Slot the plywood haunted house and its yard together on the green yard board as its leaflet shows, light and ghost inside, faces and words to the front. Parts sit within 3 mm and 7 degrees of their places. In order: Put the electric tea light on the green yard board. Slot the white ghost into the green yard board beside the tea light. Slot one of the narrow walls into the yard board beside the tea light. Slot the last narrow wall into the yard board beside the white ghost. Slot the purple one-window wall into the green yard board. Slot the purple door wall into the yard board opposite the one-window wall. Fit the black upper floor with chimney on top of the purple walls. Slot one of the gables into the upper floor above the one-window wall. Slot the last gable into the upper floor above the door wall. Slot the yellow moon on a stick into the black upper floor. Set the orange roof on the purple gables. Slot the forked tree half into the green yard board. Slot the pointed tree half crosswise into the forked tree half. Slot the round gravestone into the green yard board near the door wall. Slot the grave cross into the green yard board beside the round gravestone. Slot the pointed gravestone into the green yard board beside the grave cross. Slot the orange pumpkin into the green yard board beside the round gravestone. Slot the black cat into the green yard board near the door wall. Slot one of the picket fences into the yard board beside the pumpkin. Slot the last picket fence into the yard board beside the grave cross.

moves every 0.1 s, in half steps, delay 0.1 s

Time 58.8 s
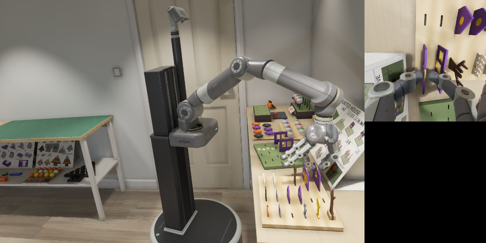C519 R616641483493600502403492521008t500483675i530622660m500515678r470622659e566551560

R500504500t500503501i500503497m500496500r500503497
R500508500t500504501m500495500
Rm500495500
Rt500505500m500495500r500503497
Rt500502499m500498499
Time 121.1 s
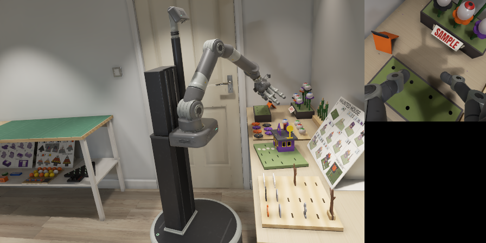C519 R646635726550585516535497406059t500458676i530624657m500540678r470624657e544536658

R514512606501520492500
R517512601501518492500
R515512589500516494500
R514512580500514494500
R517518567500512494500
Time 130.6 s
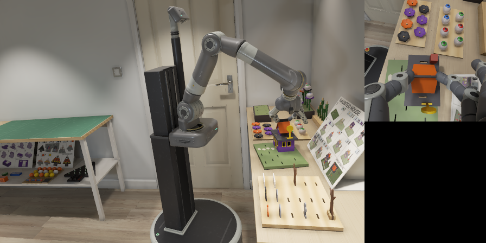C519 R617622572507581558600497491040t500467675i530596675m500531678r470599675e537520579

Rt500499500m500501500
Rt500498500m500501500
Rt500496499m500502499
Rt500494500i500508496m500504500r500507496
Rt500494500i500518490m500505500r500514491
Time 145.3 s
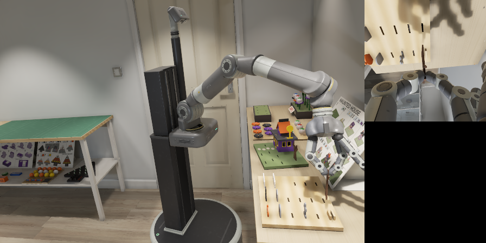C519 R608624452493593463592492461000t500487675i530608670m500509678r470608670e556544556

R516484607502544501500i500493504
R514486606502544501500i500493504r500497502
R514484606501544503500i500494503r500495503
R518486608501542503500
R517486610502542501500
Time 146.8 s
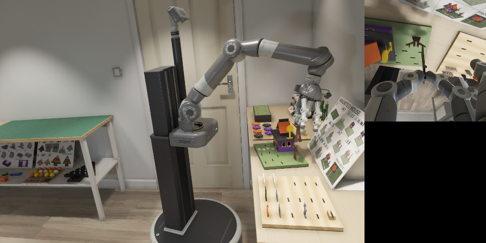C519 R619613537464593493499492400000t500487675i530594677m500509678r470600675e564533597

R493532512502508501500
R499516504
R499504502
hold
hold
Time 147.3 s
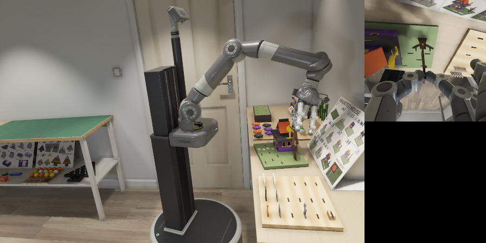C519 R618617538464593495496493400000t500487675i530594677m500509678r470599675e564533598

R500500500
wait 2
R500504500497498501500
R500506500496496500500
R501506503
R500502500498500499500
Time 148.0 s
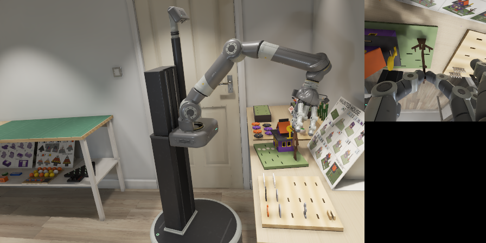C519 R619618539464593492497491400000t500487675i530594677m500509678r470599675e564533599

R498506499
R500512500
R500516500
R500520500
R498522499
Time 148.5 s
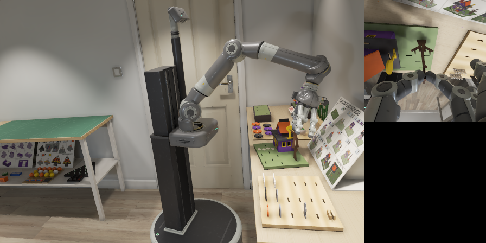C519 R619622539464593492497490401000t500487675i530594677m500509678r470599675e565533599

R500522500
R500518500
R500514500
R500512500
R500510500
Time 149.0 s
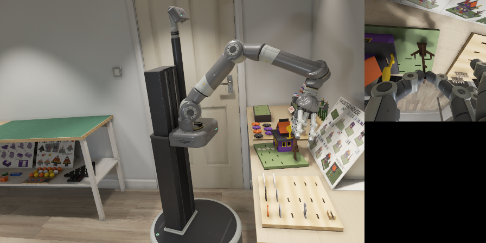C519 R619627539464593492497490401000t500487675i530594677m500509678r470599675e566535599

R498510499
R498512499
R500516500
R500520500
R500522500
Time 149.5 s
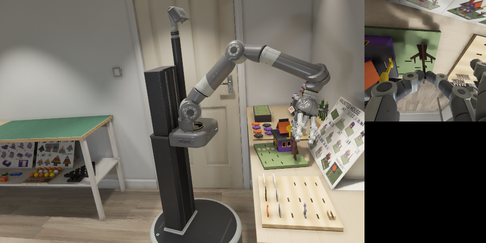C519 R619631539464593492497490401000t500487675i530594677m500509678r470599675e567536599

R500524500
R500520500
R500516500
R500510500
R500506500
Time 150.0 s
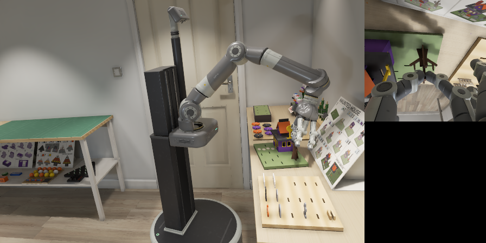C519 R619636539464593492497490401000t500487675i530594677m500509678r470599675e569537599

R500504500
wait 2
Rt500506498m500490496
Rt500499500m500499500
R499502497t500498500m500501500
R500502496t500497500m500502500
R500500494t500497500m500503500
R501494496t500495500i500509496m500506500r500507496
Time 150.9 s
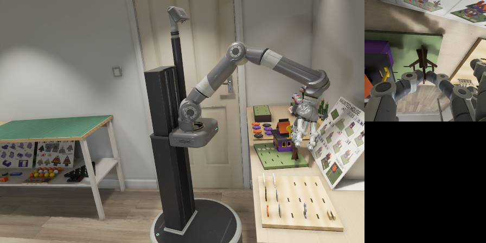C519 R619637538464593492497490401003t500485675i530594677m500511678r470599675e569538598

R505480498t500495500i500517491r500515491
R511466500t500497500i500521487r500516490
R516458502t500499500i500520486r500513491
R517458500i500514489r500509493
R511474500i500509493r500508493
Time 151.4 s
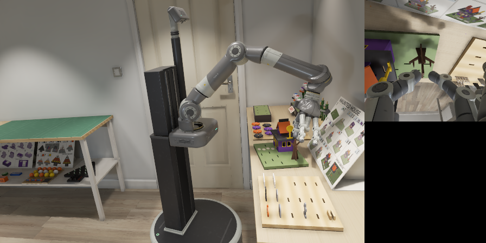C519 R621630538464593492497490401013t500480675i530615665m500516678r470615665e569537598

Ri500505496r500507494
hold
hold
R482504469501514498500t500503501m500499500r500501499
R465508437500532496500t500503499m500494498r500499500
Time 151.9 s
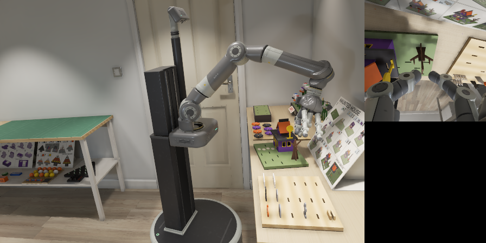C519 R622627537464593492496490401013t500480676i530625657m500516678r470625657e569537596

R452510413500542494500t500502500m500499500r500500499
R446510406498546493500t500501500r500502498
R443510403498550493500
R444512401498550493500m500501500
R444514401497550492500
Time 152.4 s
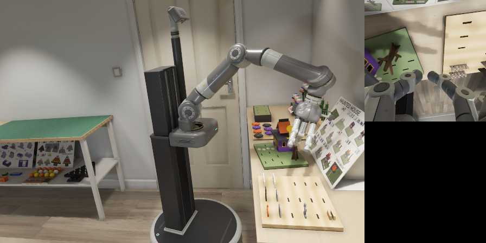C519 R608630513469595506454491412009t500483676i530625657m500515678r470622660e568541580

R445512404496548494500
R443510403494548493500
R443512403494550493500
R443512405493550495500
R445512405493548495500
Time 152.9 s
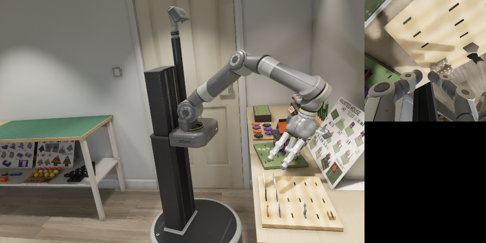C519 R594633489478597514421491439009t500483676i530625657m500515678r470622659e566547566

R443512403493548495500
R443512403493548497500
R443512403493548497500
R445512405491548496500
R445512405490550498500
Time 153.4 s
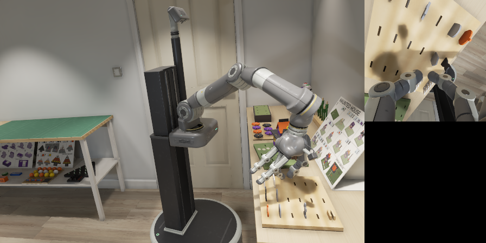C519 R577637460489598517401491487009t500483676i530625657m500515678r470622659e557561541

R448516409492548499500
R460532433494534498500
R475542460494522498500
R491528484
hold
